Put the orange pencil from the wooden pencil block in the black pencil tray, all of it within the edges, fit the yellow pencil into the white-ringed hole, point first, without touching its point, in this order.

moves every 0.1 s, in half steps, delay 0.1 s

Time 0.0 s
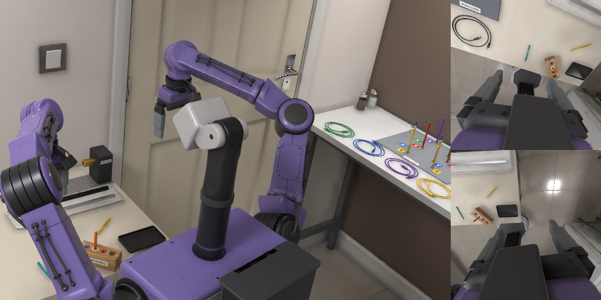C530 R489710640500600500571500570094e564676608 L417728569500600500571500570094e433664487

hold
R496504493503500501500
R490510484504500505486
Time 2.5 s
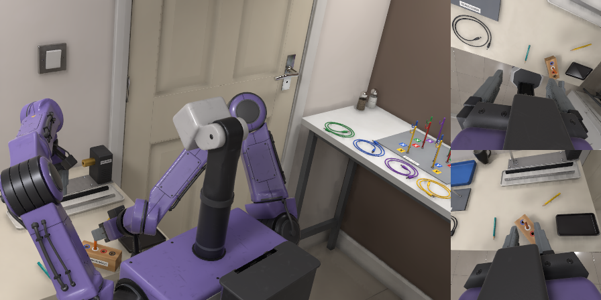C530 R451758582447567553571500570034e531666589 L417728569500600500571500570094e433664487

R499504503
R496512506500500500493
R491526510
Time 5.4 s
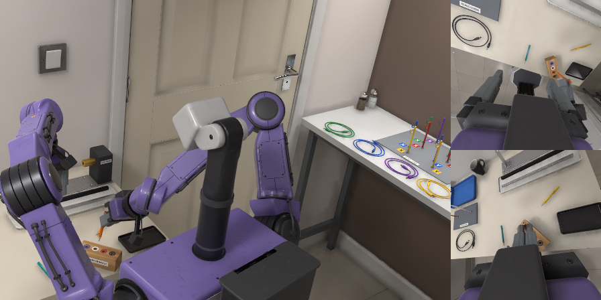C530 R454754590444574537579534552006e551673605 L417728569500600500571500570094e433664487

R537502534432534517500
R536506532431536515500
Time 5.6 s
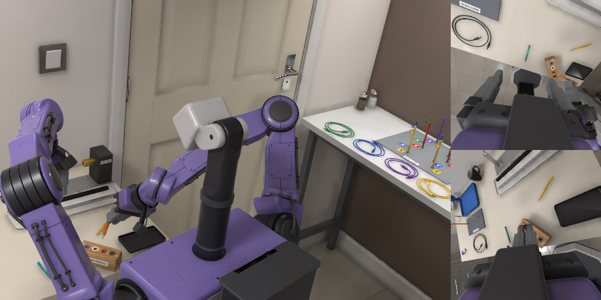C530 R457754593442577527580549534006e561678610 L417728569500600500571500570094e433664487

R537510534432536510500
R537516534430538507500
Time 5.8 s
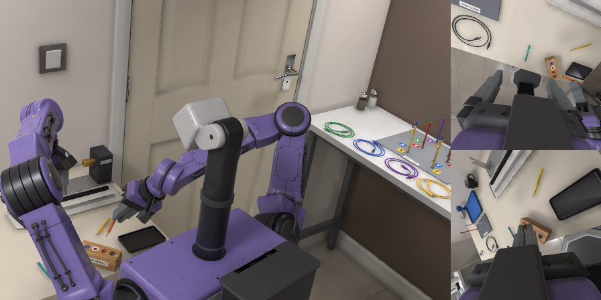C530 R461755596441579516581558513006e570685614 L417728569500600500571500570094e433664487

R536524537431538502500e572580524
R536530537432538500500
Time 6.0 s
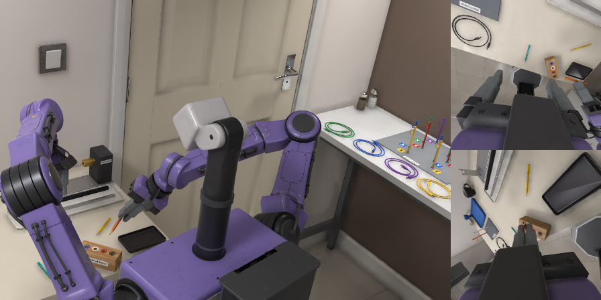C530 R464756599440580506580560491006e577692616 L417728569500600500571500570094e433664487

R538538538431538496500
R538542538432538491500
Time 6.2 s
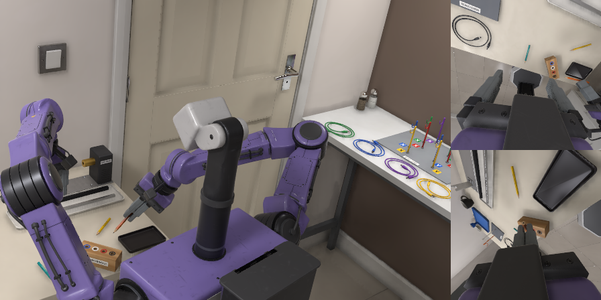C530 R467759603441580496577556469006e582699617 L417728569500600500571500570094e433664487

R537548540432536487500
R537552540434536484500
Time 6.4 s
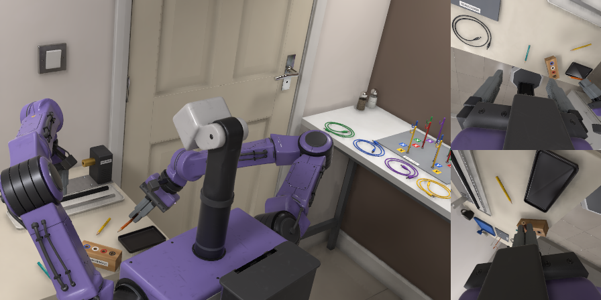C530 R471763606441580485574544449006e586704617 L417728569500600500571500570094e433664487

R534554539437534481500
R534552537441532482500
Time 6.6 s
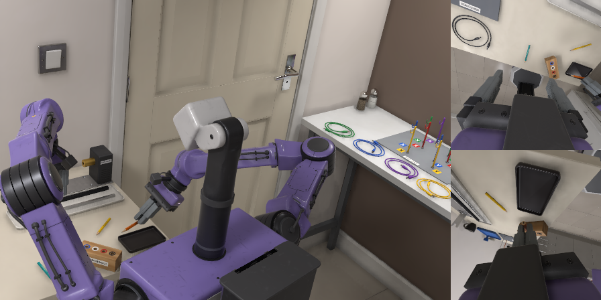C530 R474768610443578475569528433006e588708618 L417728569500600500571500570094e433664487

R527542529454524484500
R520530521468518487500
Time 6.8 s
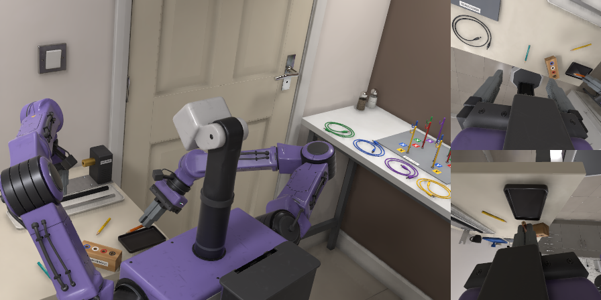C530 R477773613445576466563511423006e588710618 L417728569500600500571500570094e433664487

R510516509483510493500
R503508503492504496500
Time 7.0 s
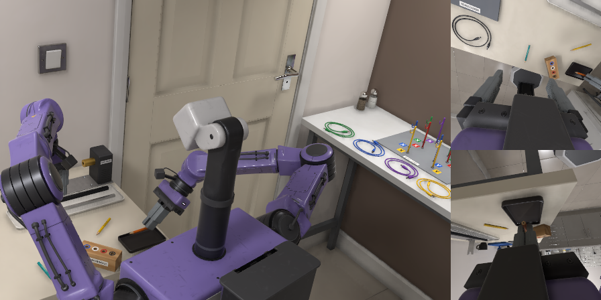C530 R479775615445575462559502419006e587711618 L417728569500600500571500570094e433664487

hold
hold
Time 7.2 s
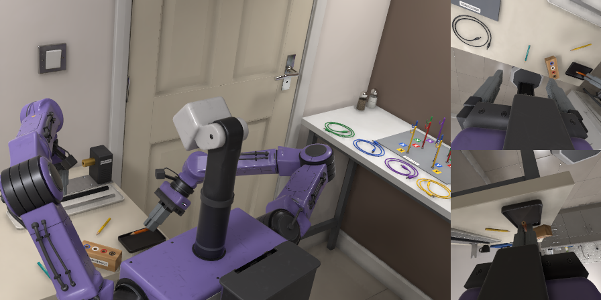C530 R479776615446574461558500419006e587711618 L417728569500600500571500570094e433664487

hold
R499506498
R499516496501498502500
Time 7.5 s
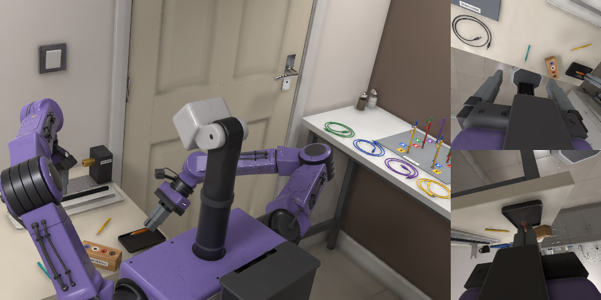C530 R479776615446574461558500419006e587711618 L417728569500600500571500570094e433664487

R499526496
R499532496e491512505
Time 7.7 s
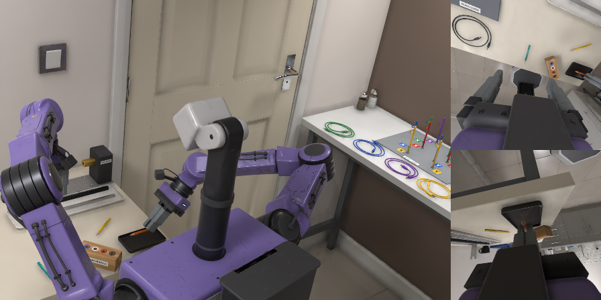C530 R479778614446574461559500419006e586711619 L417728569500600500571500570094e433664487

R499526498
R499518498
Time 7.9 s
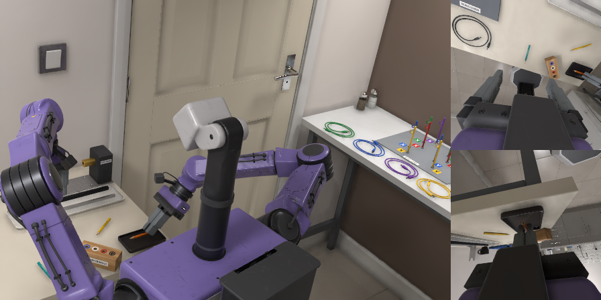C530 R479781614446574460559500419006e586712619 L417728569500600500571500570094e433664487

hold
R500504500500500500514
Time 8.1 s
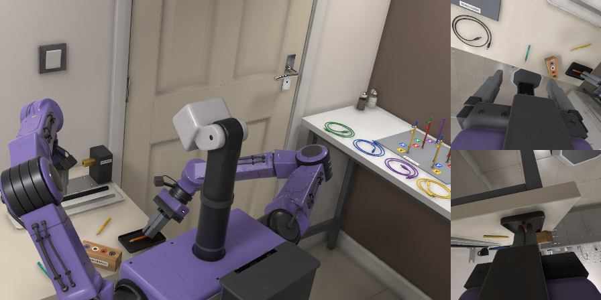C530 R479782614446574460559500419006e586712619 L417728569500600500571500570094e433664487

hold
R500500500
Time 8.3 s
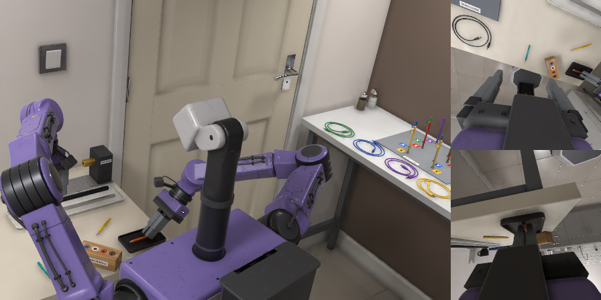C530 R479782614446574460559500419020e586712619 L417728569500600500571500570094e433664487

hold
hold
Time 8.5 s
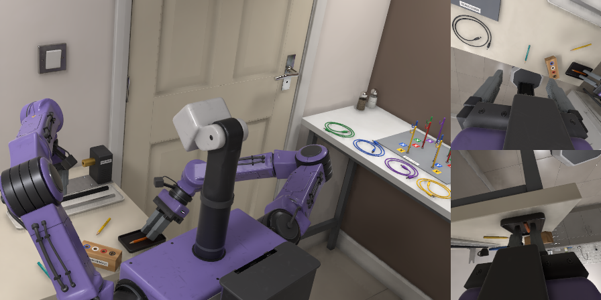C530 R479782614446574460559500419020e586712619 L417728569500600500571500570094e433664487

hold
R502492499
R501482502500498500500
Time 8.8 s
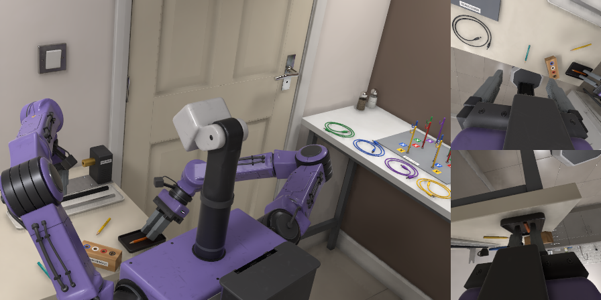C530 R479782614446574460559500419020e586712619 L417728569500600500571500570094e433664487

R497468505500496500500
R489456510500490500506
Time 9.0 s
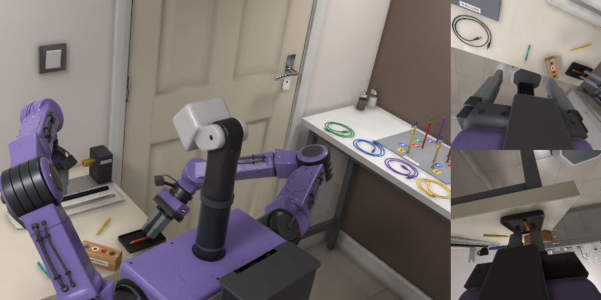C530 R479780615446574460560500420020e586712619 L417728569500600500571500570094e433664487

R466454518501478497500
R440460529503462497506
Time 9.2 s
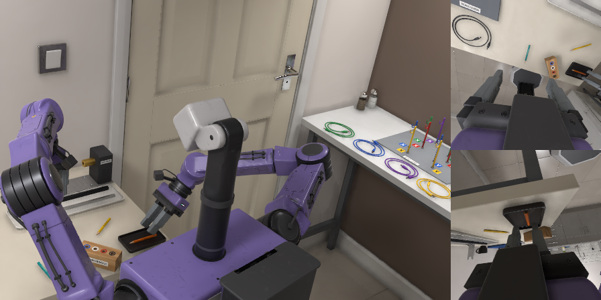C530 R477775616448574457564500423026e583709620 L418728569500600500571500570094e433664487

R412474538503448497500e348474532
R392486543501438497500
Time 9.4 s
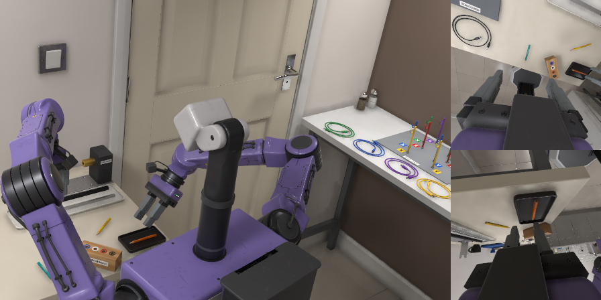C530 R470772620457576451575500434032e570706623 L418728569500600500571500570094e433664487

R389500542498436501500
R396508537497440503500
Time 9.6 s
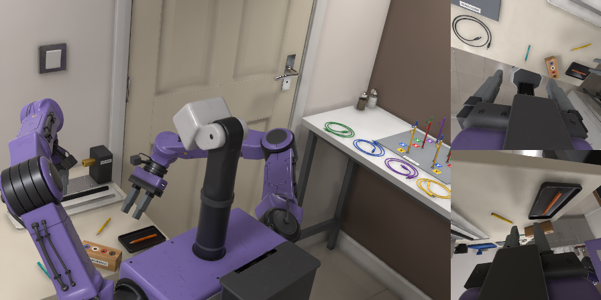C530 R460772624468576443587499451032e552707625 L417728569500600500571500570094e433664487

R420510527497454503500
R447510518499470503503
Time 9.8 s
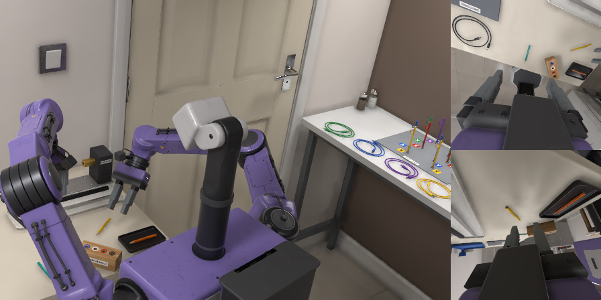C530 R452773627478574437594499466032e536711623 L417728569500600500571500570094e433664487

R473506509501484502500
hold
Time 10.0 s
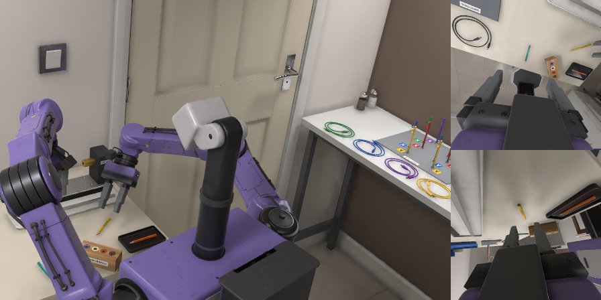C530 R448773628481574435596500472035e529714621 L417728569500600500571500570094e433664487

hold
hold
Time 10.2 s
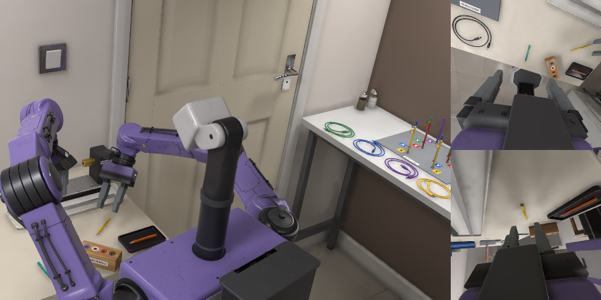C530 R448773628482574435596500473035e528715621 L417728569500600500571500570094e433664487

hold
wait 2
R502508499
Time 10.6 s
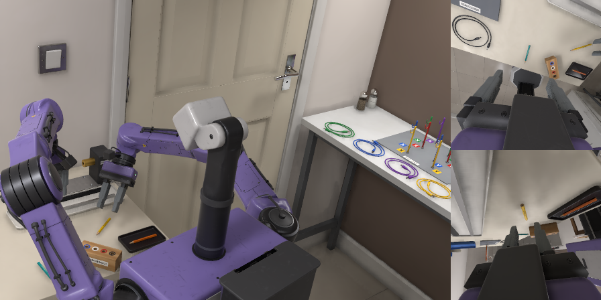C530 R448773628481574436596500472035e528715621 L417728569500600500571500570094e433664487

R501518497500502500491
R501532496
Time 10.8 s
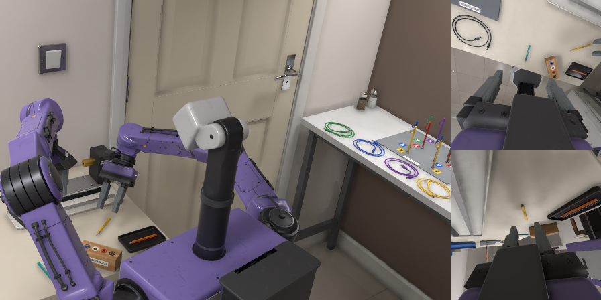C530 R448775628481574436596500472026e529715621 L417728569500600500571500570094e433664487

R498542494500502500497
R497542492
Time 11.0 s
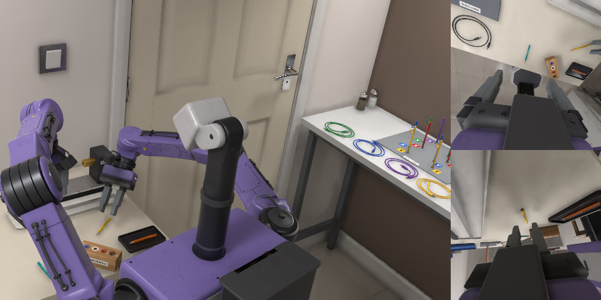C530 R448778627481574436596500472023e528716621 L417728569500600500571500570094e433664487

R498534494
R501522496
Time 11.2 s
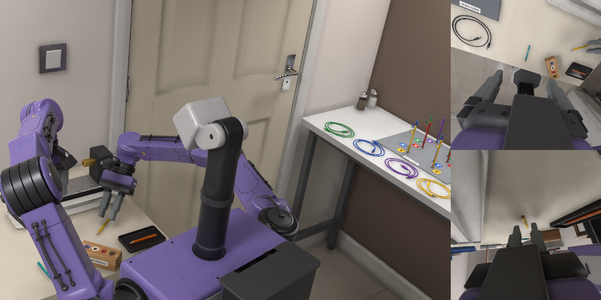C530 R448782627481574436596500472023e528718621 L417728569500600500571500570094e433664487

R501514497
hold
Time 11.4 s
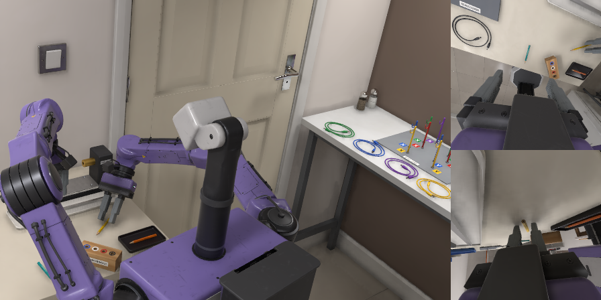C530 R448783626481574436596500472023e528718621 L417728569500600500571500570094e433664487

R500502500
R500502500500500500477
hold
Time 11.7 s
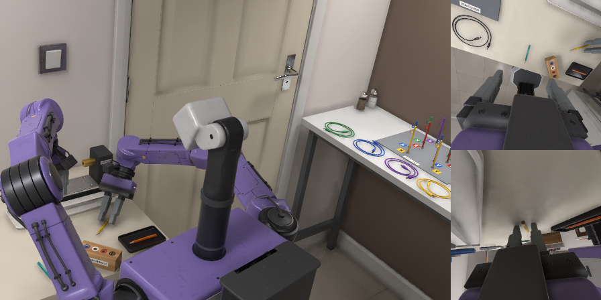C530 R448783626481574436596500471023e528718621 L417728569500600500571500570094e433664487

hold
hold
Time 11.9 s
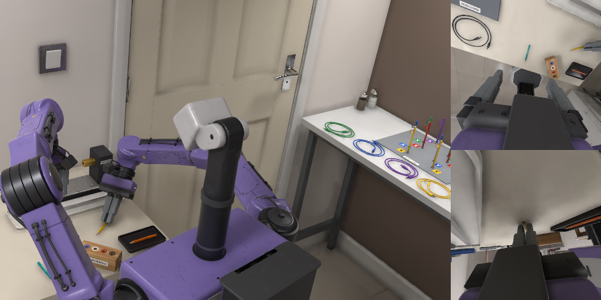C530 R448783626481574436596500471007e528718621 L417728569500600500571500570094e433664487

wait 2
R498496501
R499486498
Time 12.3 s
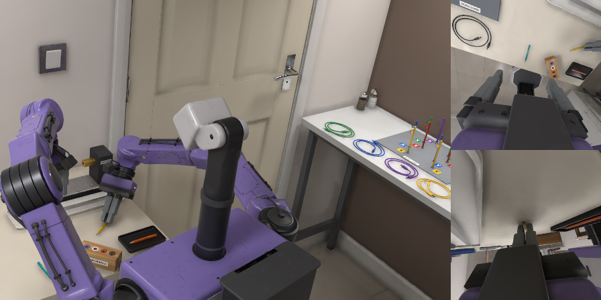C530 R448783626481574436596500471007e528718621 L417728569500600500571500570094e433664487

R499468492505494509500e522484508
R501454483509486520500
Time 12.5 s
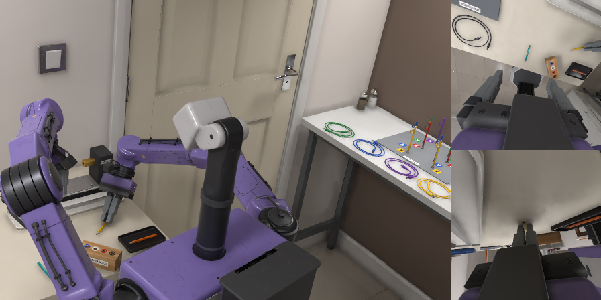C530 R448782626481574436596500472007e529717621 L417728569500600500571500570094e433664487

R503444472516476535500
R506440462522466547500
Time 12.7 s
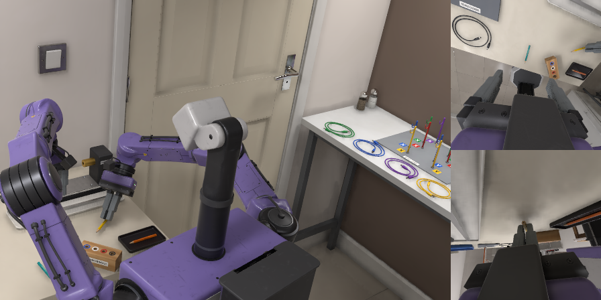C530 R448778625478575438597508477007e534714623 L417728569500600500571500570094e433664487

R506440454527460556500
R504442450531456559500
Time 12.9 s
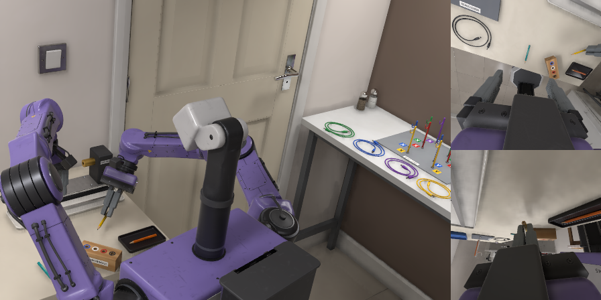C530 R448772621473576441596525489007e541710624 L417728569500600500571500570094e433664487

R504448450534454558500e573488509
R505452452536454557500e566498507
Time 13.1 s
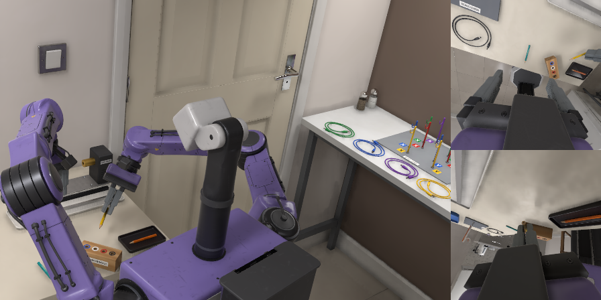C530 R449767616467576445590543505007e548709625 L417728569500600500571500570094e433664487

R503458453539454554500e561502505
R503464453541456554500
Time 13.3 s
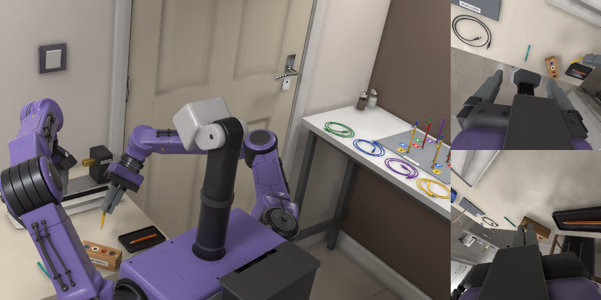C530 R449763612461577449579556524007e553709625 L417728569500600500571500570094e433664487

R503470453544456550500
R501476453546456550500
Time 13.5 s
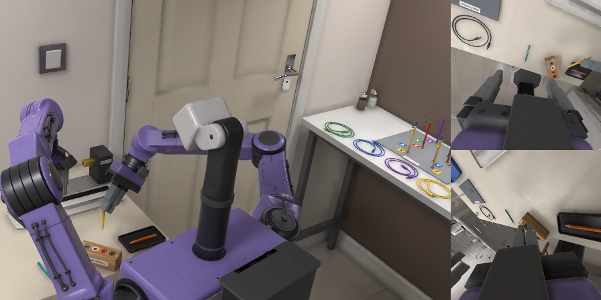C530 R449760608455576453565564542007e558709625 L417728569500600500571500570094e433664487

R502482455548456547500
R500486456550456547500
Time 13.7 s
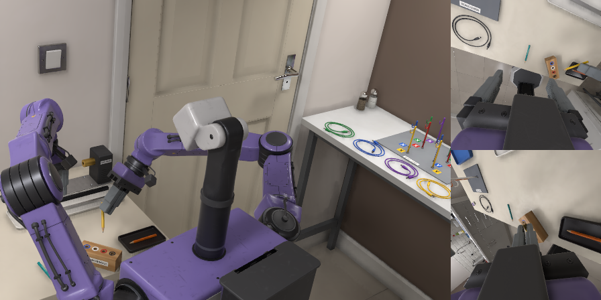C530 R449758604450576458547564560007e561709625 L417728569500600500571500570094e433664487

R500492456553456543500e525512500
R500496456555458543500
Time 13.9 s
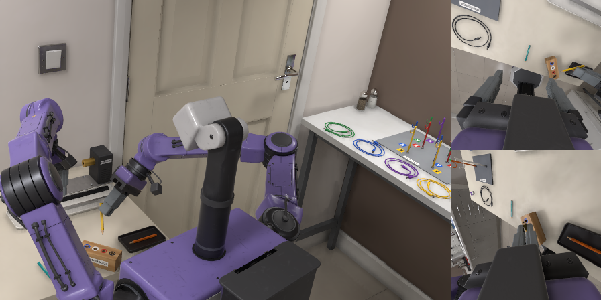C530 R449757600444574463529559575007e564710625 L417728569500600500571500570094e433664487

R498500456558458540500
R498502456560458539500
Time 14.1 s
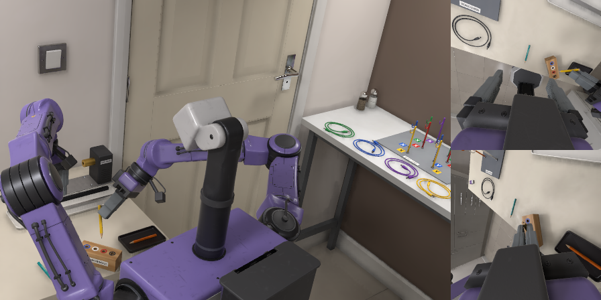C530 R449757596439573468511547587007e566710625 L417728569500600500571500570094e433664487

R497504459558460535500
R497506461555464532500e504504501
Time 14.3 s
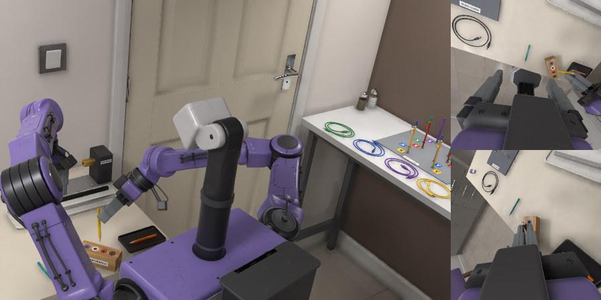C530 R449757592435571474494530595007e566710625 L417728569500600500571500570094e433664487

R498506469544472523500
R499504479531482517500
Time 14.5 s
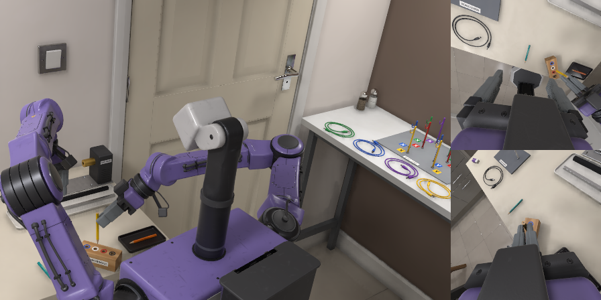C530 R449757588431569478481512598007e566711625 L417728569500600500571500570094e433664487

R499502490518490509500
hold
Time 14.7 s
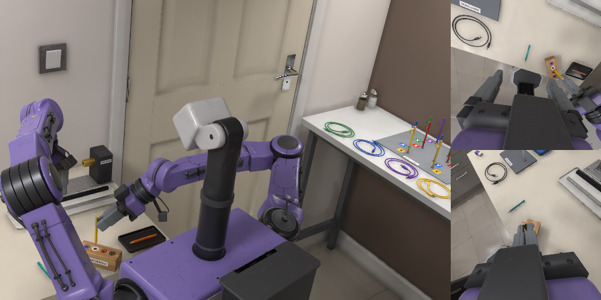C530 R448758587429567481476502597007e566711625 L417728569500600500571500570094e433664487

hold
hold
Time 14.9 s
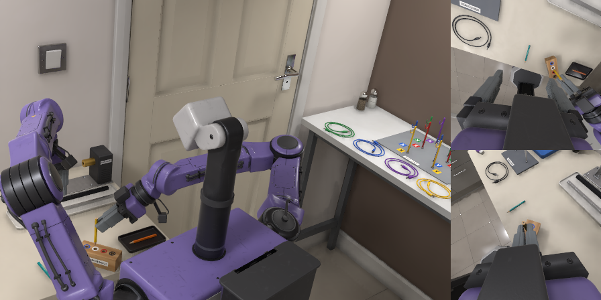C530 R448758586428567481475500597007e566710625 L417728569500600500571500570094e433664487

hold
R500502500
R500506500
R500510500
